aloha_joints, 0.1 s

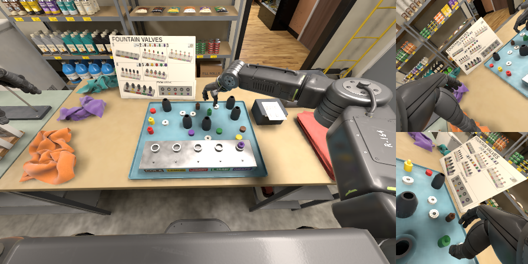R joints 89 30 -99 80 78 -46 22, 631 -70 90, -1 -1 -100, 83 56 -1, 44, tips 12 11 104, 20 68 105, 6 68 105, -9 33 55, -18 33 49. L joints 45 114 -24 123 103 -66 24, 382 402 307, 0 0 -100, -100 0 0, 81, tips 13 10 103, 18 -89 104, 3 -89 105, -11 -90 102, -24 -88 86. Torso joints 664. Base. Head -1 53. Camera 127 0 526, 60 -2 -80, -2 -100 0
[0.793, 1.985, -0.417, 2.152, 1.799, -1.143, 0.416, 1.00, 0.013, 0.010, 0.103, 0.018, -0.089, 0.104, 0.003, -0.089, 0.105, -0.011, -0.090, 0.102, -0.024, -0.088, 0.086, 1.555, 0.520, -1.724, 1.396, 1.353, -0.802, 0.386, 0.55, 0.012, 0.011, 0.104, 0.020, 0.068, 0.105, 0.006, 0.068, 0.105, -0.009, 0.033, 0.055, -0.018, 0.033, 0.049, 0.664, 0.000, 0.000, 0.000, -0.024, 0.924]

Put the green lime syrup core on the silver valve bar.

[0.790, 1.983, -0.412, 2.150, 1.799, -1.147, 0.416, 1.00, 0.013, 0.010, 0.103, 0.018, -0.089, 0.104, 0.003, -0.089, 0.105, -0.011, -0.090, 0.102, -0.024, -0.088, 0.086, 1.529, 0.511, -1.759, 1.378, 1.335, -0.751, 0.395, 0.44, 0.012, 0.016, 0.104, 0.020, 0.063, 0.105, 0.006, 0.063, 0.105, -0.009, 0.033, 0.055, -0.017, 0.032, 0.050, 0.663, 0.000, 0.000, 0.000, -0.024, 0.924]
